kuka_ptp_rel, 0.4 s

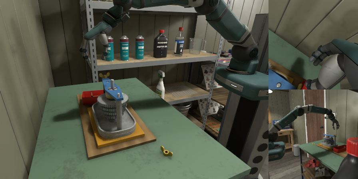R joints -8 45 52 46 0, 790 116 1045, 0 0 -100, 99 13 0, 40, tips 5 22 123, 24 77 125, 7 77 125. Torso joints 566. Camera 715 764 1176, -11 -92 -38, -99 11 1

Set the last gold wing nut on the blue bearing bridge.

PTP_REL {A1 -6.09, A2 -8.79, A3 17.80, A4 -8.84, A5 0.21}
GRIP(45.3)
SET_thumb({thumb_x 4.3, thumb_y -1.3, thumb_z 0.5})
